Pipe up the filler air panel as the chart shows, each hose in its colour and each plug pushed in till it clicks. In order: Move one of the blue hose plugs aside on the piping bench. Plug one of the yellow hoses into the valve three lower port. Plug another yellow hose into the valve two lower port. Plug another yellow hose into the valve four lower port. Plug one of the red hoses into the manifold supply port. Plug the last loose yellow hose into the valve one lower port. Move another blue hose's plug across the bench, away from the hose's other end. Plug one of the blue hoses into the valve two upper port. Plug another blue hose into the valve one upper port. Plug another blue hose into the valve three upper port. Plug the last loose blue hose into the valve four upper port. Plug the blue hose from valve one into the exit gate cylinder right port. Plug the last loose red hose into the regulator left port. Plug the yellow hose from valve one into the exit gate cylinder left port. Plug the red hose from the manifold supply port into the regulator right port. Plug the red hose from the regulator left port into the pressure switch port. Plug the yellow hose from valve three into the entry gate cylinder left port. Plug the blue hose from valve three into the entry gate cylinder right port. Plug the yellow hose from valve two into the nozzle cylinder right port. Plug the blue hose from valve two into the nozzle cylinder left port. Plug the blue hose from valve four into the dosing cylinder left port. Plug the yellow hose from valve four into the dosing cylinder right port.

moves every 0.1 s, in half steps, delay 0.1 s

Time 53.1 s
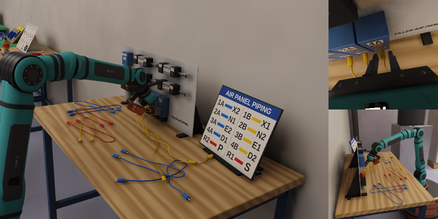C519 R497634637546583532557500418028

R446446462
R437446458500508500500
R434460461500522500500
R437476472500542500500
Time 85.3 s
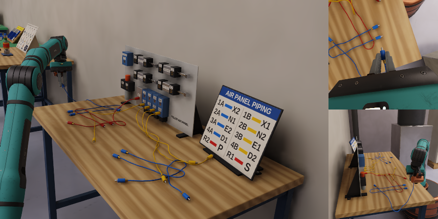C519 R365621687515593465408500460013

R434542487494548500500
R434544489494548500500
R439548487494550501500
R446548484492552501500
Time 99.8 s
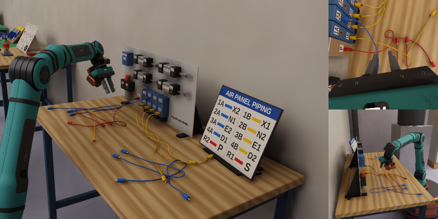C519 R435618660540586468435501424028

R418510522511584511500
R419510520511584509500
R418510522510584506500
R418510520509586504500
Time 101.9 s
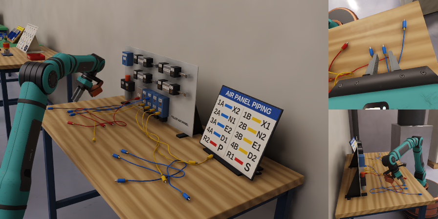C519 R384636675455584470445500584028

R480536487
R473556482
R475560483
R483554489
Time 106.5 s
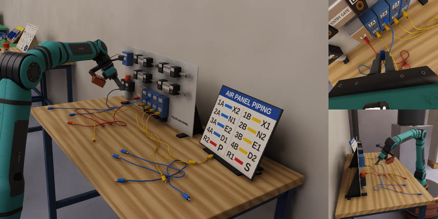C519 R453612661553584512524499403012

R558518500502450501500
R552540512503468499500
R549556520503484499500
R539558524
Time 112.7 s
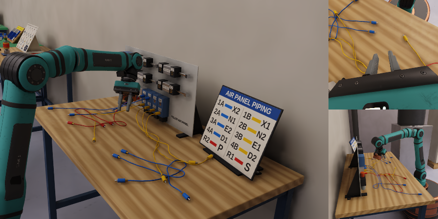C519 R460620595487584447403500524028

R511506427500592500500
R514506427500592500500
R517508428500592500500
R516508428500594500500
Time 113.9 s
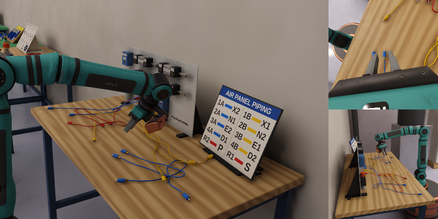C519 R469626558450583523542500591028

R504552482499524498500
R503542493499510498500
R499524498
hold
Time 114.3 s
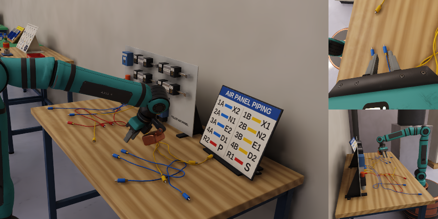C519 R470635555454584530555500583028

hold
R498498501500500500500
hold
R493508504
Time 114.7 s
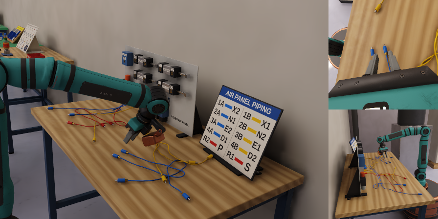C519 R470636554455584530555500583028

R486526512500498500500
R479546519500496500500
R477558523
R480558518500498500500
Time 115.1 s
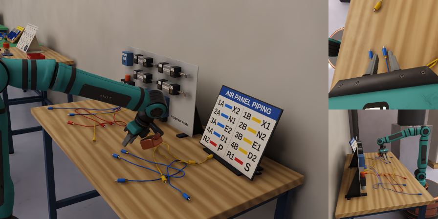C519 R468642557454584530554500584028

R485548510
R490532504
R496514500
hold
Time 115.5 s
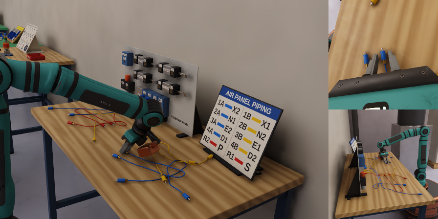C519 R465650559454584529554500584028

hold
R499498498500500500472
hold
hold
hold
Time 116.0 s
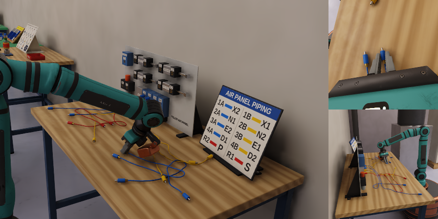C519 R466651559454584529554500584012

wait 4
R497498499
hold
hold
R498478501
R498454501
R498426501499498498500
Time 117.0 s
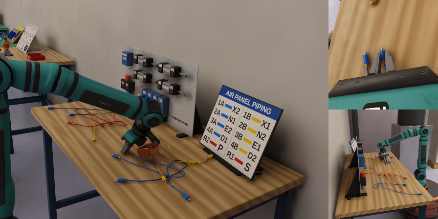C519 R465650559453584529554500584012

R498408501500494500500
R497400507500484500500
R497402514501470502500
R495420526500450500500
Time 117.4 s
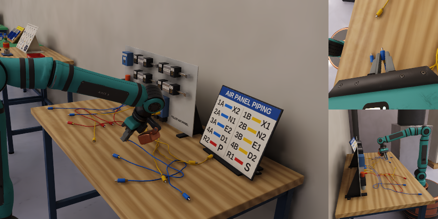C519 R465637559454584528552500586012

R493440535501434502500
R492462542501422502500
R492478544501416502500
R490488544500414500500
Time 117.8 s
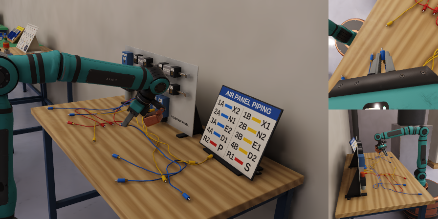C519 R464622565446584508515500599012

R490490544500414500500
R490488543500414500500
R492490545499414502500
R493490545499414502500
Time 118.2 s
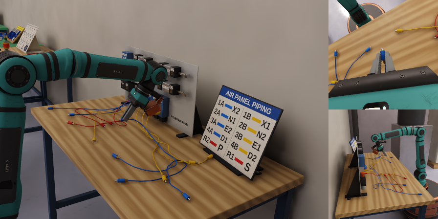C519 R463621574451584478460500592012

R495490546500414500500
R496490546500414500500
R499490547500414500500
R501490548500414500500
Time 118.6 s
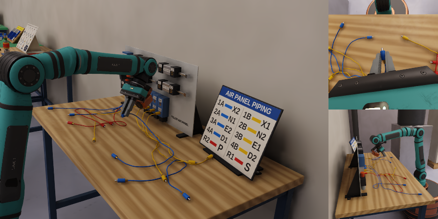C519 R462619583469584455417500556012

R503488547500416500500
R504488549502416499500
R505490550502416500500
R508490552502416500500
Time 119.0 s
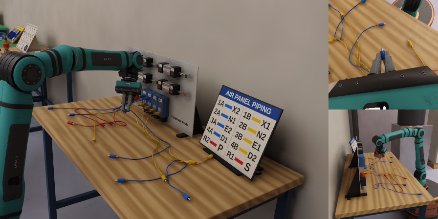C519 R463618592497584445400500505012

R509490553500416500500
R512490554500416500500
R513490556501416498500
R515490556503418499500
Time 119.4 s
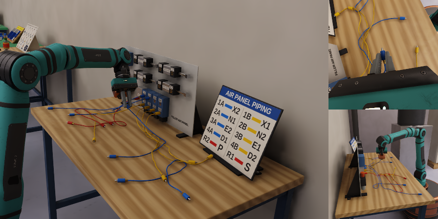C519 R464616601522584450409499458012

R517488557503418500500
R519490558503418500500
R519490559502418499500
R519490559502418499500
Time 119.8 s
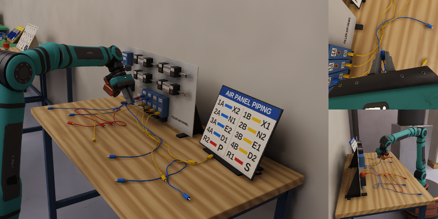C519 R468615614546584471449499414012

R519488559502420499500
R521490559502420501500
R519490558502420502500
R519490558502420500500
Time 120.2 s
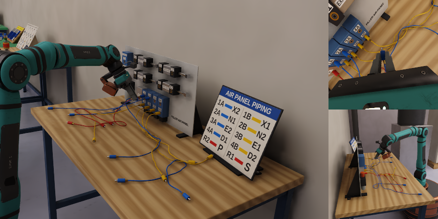C519 R472613625554584498498499400012

R518490554502424500500
R522500551502436500500
R528516545504450501500
R537540539502470501500
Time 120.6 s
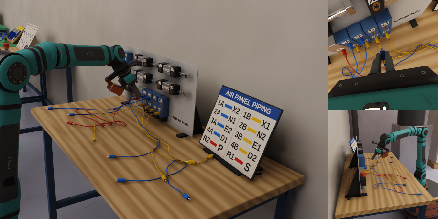C519 R475613636549584524545499411012

R539556533503486499500
R536558526
R526546518
R514524507500500500500
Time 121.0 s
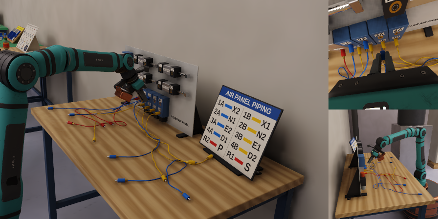C519 R482622643545584531557500418012

hold
hold
hold
R499498497
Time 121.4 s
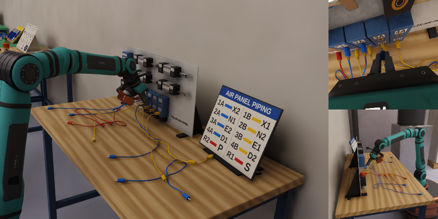C519 R484625645545584531557500418012

hold
hold
hold
R501496496
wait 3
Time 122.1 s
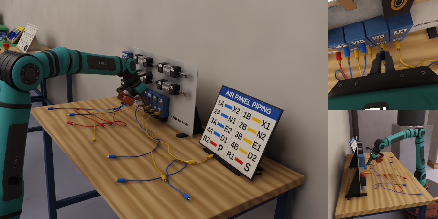C519 R485626644545584531557500418012

R504490501501498498500
R511484505503498495500
R514482507
R513486506
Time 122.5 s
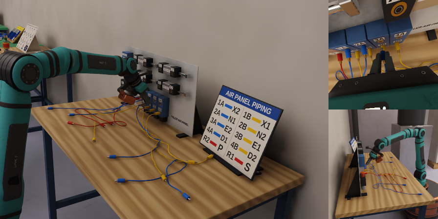C519 R486624645546583532558500418012

R511492505
R509494504
R509496504
R509496504
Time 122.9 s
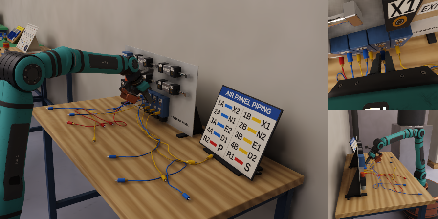C519 R488623646546583532558500418012

R509498504
R509498504
R511498505
R513500506
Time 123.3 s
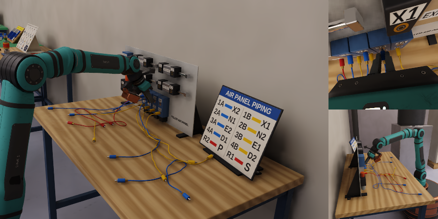C519 R489623648546583532558500418012

R514500508
R516500509
hold
hold
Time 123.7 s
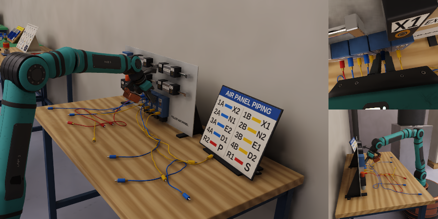C519 R491623649546583532558500418012

R503500500
R498498496
R496498495
hold
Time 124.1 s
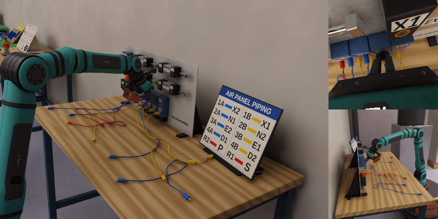C519 R491623648546583532558500418012

hold
R498498496500502500516
hold
hold
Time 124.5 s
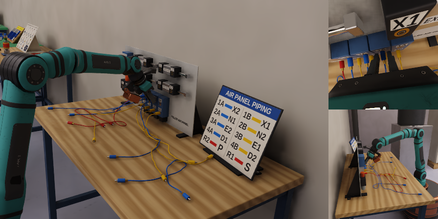C519 R491623648546582533557500418028

hold
R492488494
R481472485
R465456473
R448446459
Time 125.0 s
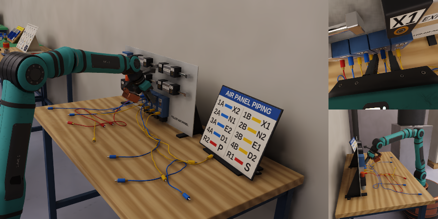C519 R489622648546582532557500418028

R446450448500502500500
R458462434500508500500
R484480421500516500500
R507494406499526502500
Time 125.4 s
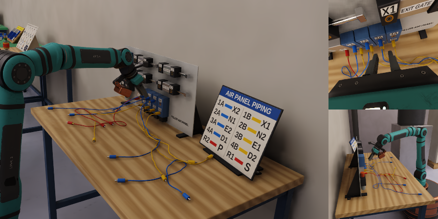C519 R481613639547582532556500417028

R523504392499532502500
R533508378499536502500
R536508370500540500500
R536510367500542500500
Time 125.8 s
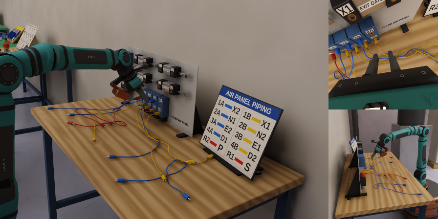C519 R483613623551583524542500409028

R536510369500542500500
R536510367499540502500
R537510367498540502500
R536508366498540500500
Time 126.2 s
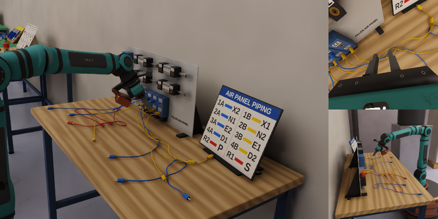C519 R491616596555583509515501401028

R538508367498542500500
R537510367500542500500
R536510368498542500500
R536510367498542500500
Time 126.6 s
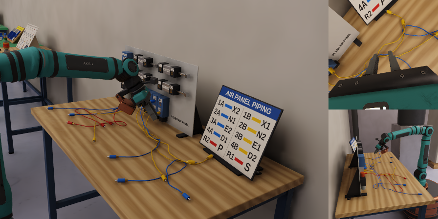C519 R498618572555583495489501401028

R535510368498540500500
R537508367500540500500
R536508369500540500500
R537510368498542501500
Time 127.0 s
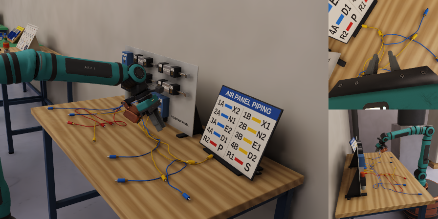C519 R504620548552583481464501407028

R536510367498542501500
R537510366498542501500
R534508367500542500500
R535510368500540500500
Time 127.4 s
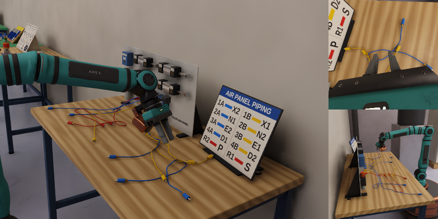C519 R511622526545584470444500417028

R535510374500540500500
R534510379497538500500
R529520393497534500500
R524536411498528499500
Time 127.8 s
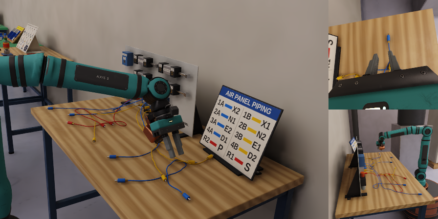C519 R518625500534584459423500437028

R516550437500520500500
R509552465
R504540486
hold
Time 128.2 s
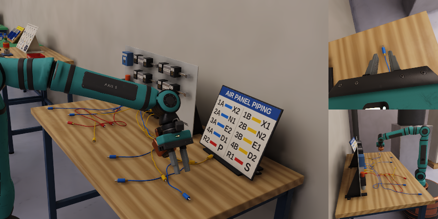C519 R522633487528584454415500448028

R500504500
R497498501
hold
hold
hold
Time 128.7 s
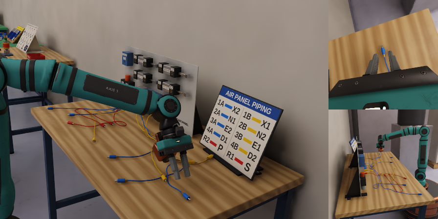C519 R522636486528584454415500448028

hold
R496498502
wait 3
R506518494
R511538486
